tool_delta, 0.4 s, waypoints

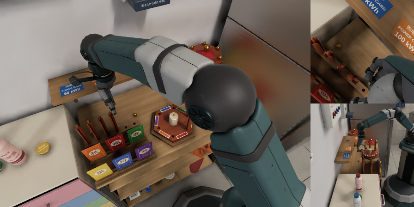R -160 519 361, 28 79 -54, -36 61 71, 19, tips 15 36 124, 23 73 96, 4 69 103. Base. Camera 730, -1 80 60, 100 1 0

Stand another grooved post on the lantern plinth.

R512509502499501501499t500500500i500500500m500500500 B500500500
